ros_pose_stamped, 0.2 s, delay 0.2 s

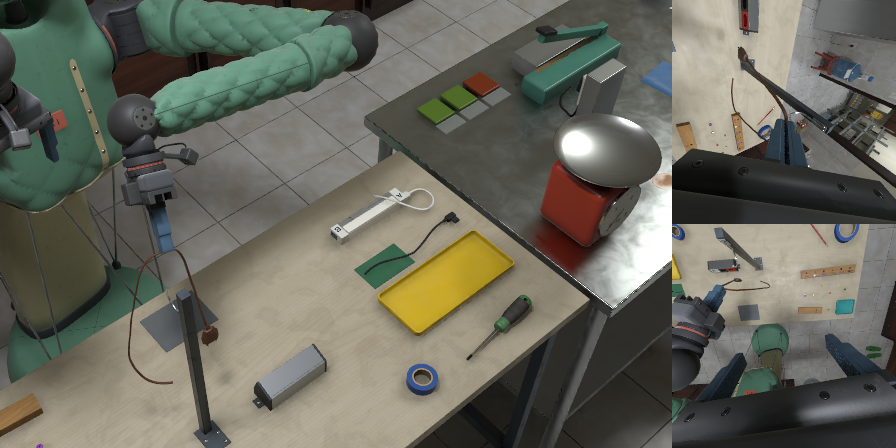R 552 -330 614, 0 0 -100, 0 -100 0, 110. L 663 -177 408, 60 -34 -73, 72 -17 67, 2. Camera 1497 -765 1569, -42 52 -74, 76 65 2
right_pose: {position: {x: 0.5517, y: -0.3303, z: 0.6139}, orientation: {x: -1.000, y: 0.000, z: 0.001, w: 0.001}}
right_gripper: {position: 0.1100}
left_pose: {position: {x: 0.6626, y: -0.1765, z: 0.4075}, orientation: {x: 0.750, y: 0.550, z: 0.151, w: 0.336}}
left_gripper: {position: 0.0025}

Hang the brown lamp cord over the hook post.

right_pose: {position: {x: 0.5514, y: -0.3308, z: 0.6137}, orientation: {x: -1.000, y: 0.000, z: 0.001, w: 0.001}}
left_pose: {position: {x: 0.6704, y: -0.2114, z: 0.4175}, orientation: {x: 0.730, y: 0.557, z: 0.156, w: 0.364}}
left_gripper: {position: 0.0000}
